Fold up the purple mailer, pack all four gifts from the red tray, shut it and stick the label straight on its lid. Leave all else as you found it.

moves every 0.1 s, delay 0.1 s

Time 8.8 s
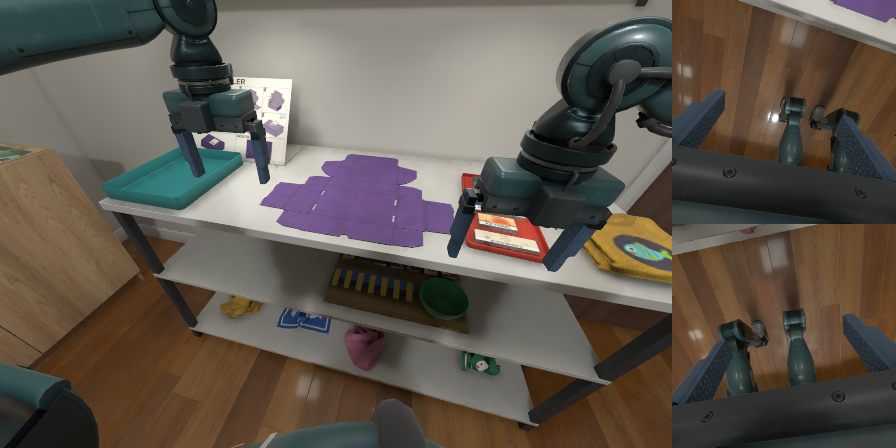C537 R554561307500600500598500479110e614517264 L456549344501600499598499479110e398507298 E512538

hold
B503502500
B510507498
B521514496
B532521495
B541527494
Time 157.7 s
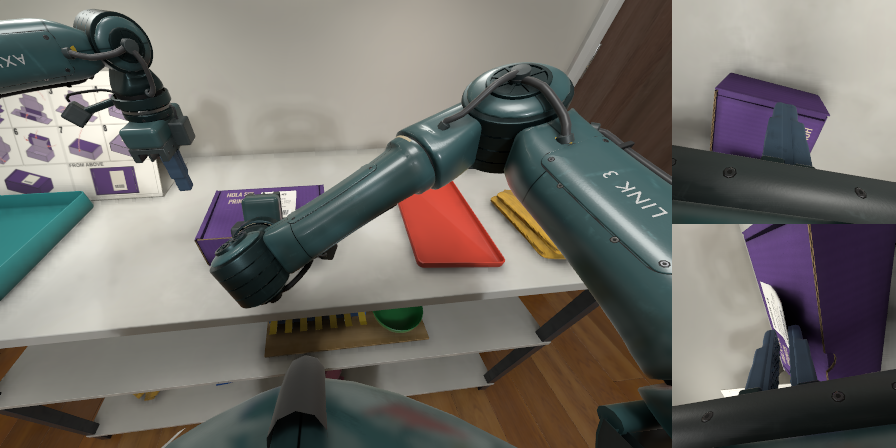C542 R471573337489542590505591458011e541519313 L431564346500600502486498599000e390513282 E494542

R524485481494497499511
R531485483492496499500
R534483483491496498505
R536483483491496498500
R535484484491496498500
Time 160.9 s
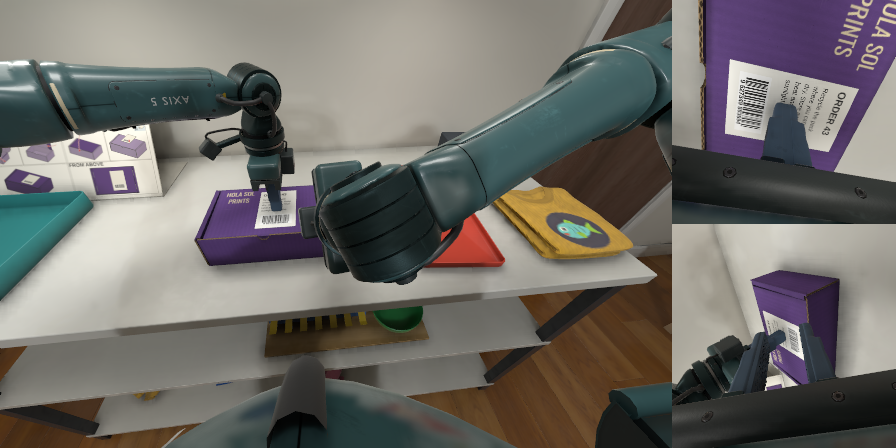C542 R495560322482561577513579440030e572509308 L470578348499600502491498600004e413516297 E494542

L500492500
L500493500500500500527
L500494500
L500496500500500500524
L500500500
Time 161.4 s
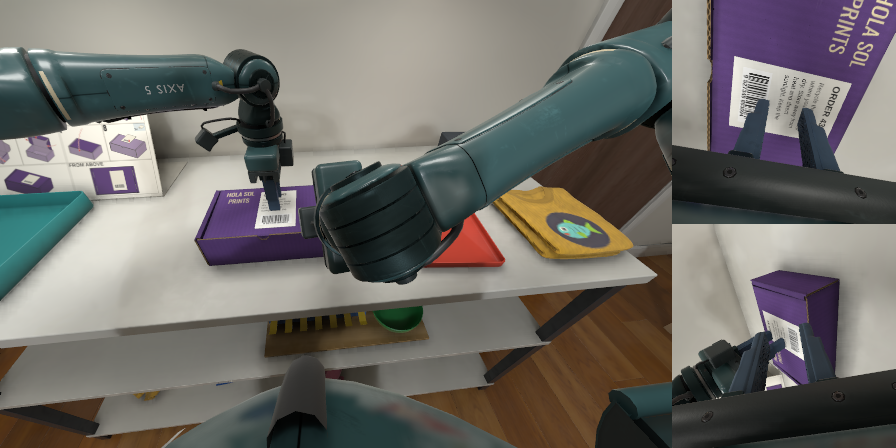C542 R495560322482561577513579440030e572509308 L470574348499600502491498600039e414515297 E494542

L500504500500500500520
L500507500
L499507500500500500512
L499509500
L500510500
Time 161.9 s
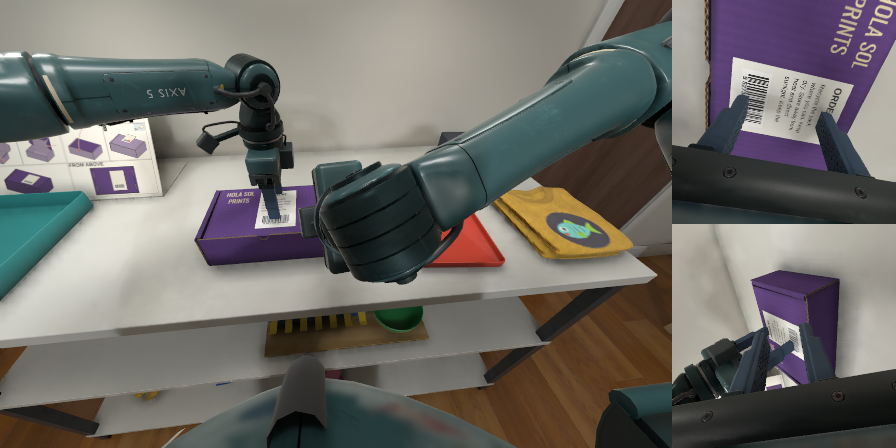C542 R495560322482561577513579440030e572509308 L470577348499600502491498600070e413516298 E494542

L500509500
L500506500
L500506500
hold
hold
R500500501500500500504 L500501500
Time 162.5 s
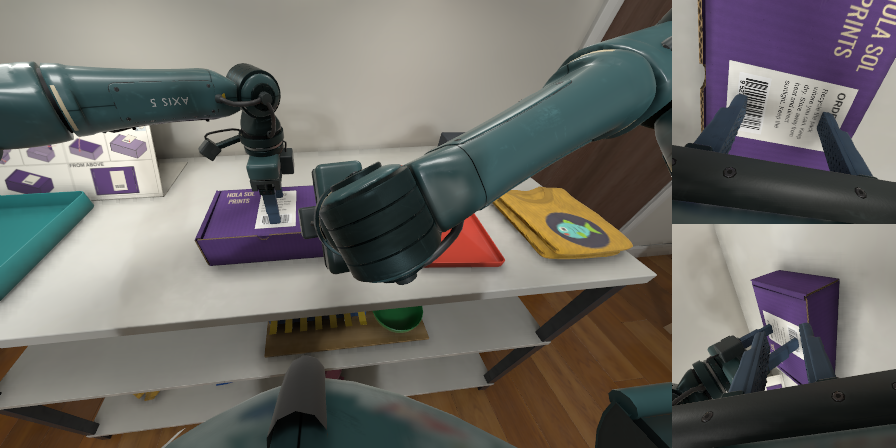C542 R495560322482561577513579440030e572509308 L470579348500600502491498600070e413517298 E494542

R500500501500500500516 L499495499500500500503
L495486497
R500499499500500500517 L488478495501500500503
L474476489
R500500500500500500518 L461478484500500500504
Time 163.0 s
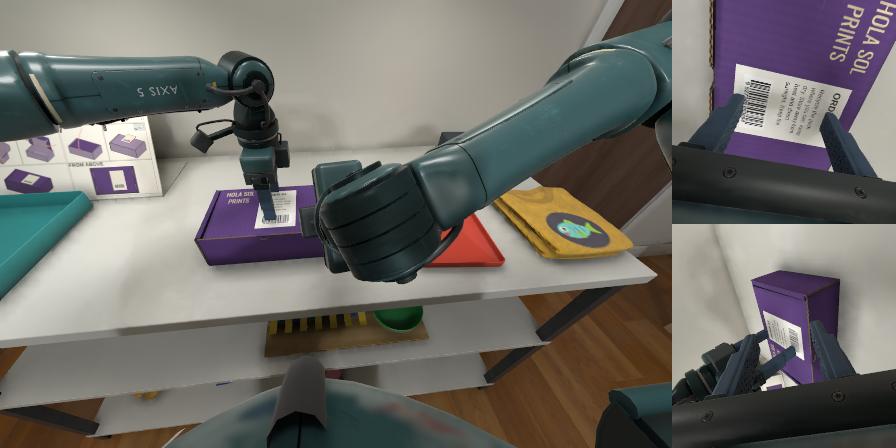C542 R495560322482561577513579440059e572509308 L466573347500600503491497600076e408514294 E494542

L454480480e462490473
R500501500500500500517 L454481479499500500504
L453480479
R500500500500500500508 L453481480499500500504
L452481480
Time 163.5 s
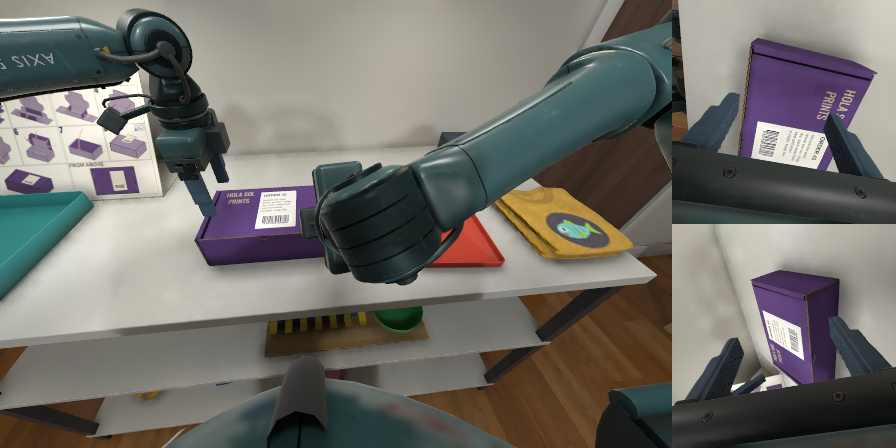C542 R495560322482561577513579440090e573509308 L440561336500600503491497600088e389511279 E494542

L455482480
L464485484
L476490490e489499483
L488495496
R500500500
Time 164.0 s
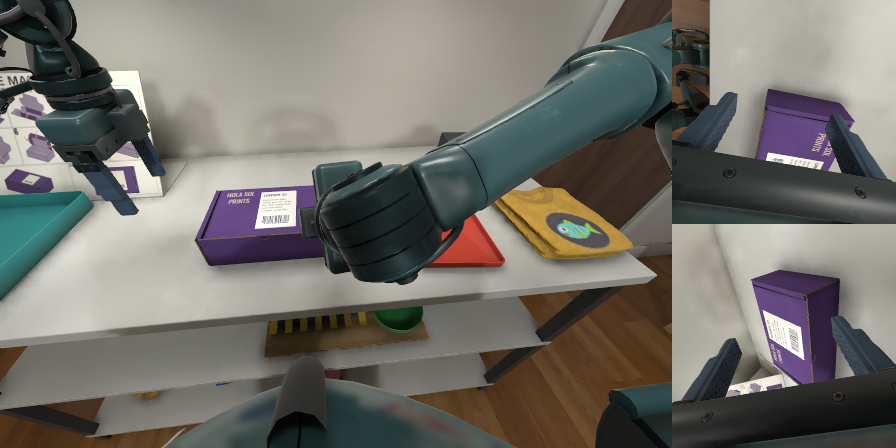C542 R495560322482561577513579440090e573509308 L424554329500600502491498600088e379512268 E494542

hold
hold
hold
hold
hold
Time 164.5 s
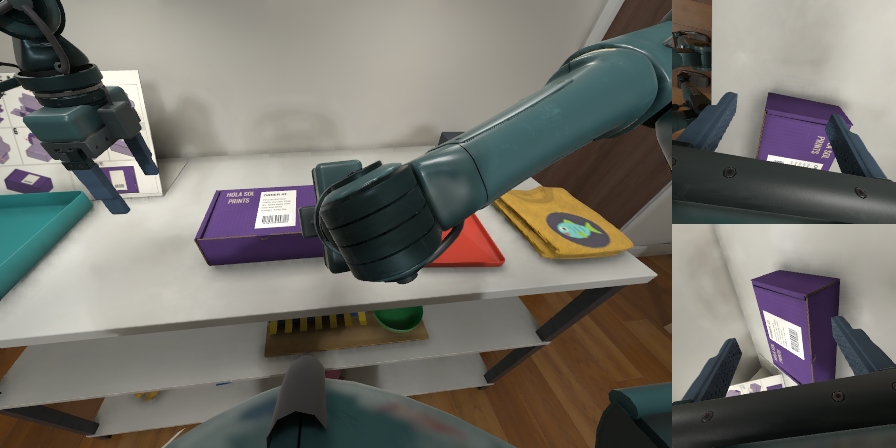C542 R495560322482561577513579440090e572509308 L424554329500600502491498600088e380512268 E494542

hold
hold
hold
hold
hold
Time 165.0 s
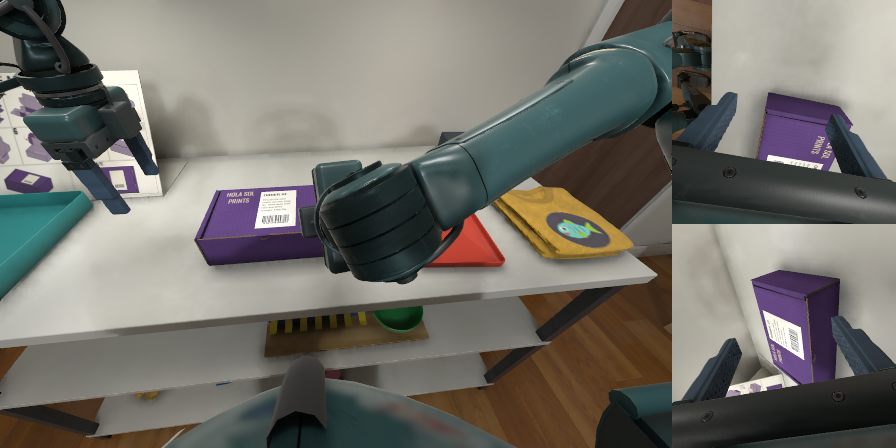C542 R495560322482561577513579440090e572509308 L424554329500600502491498600088e380512268 E494542

done
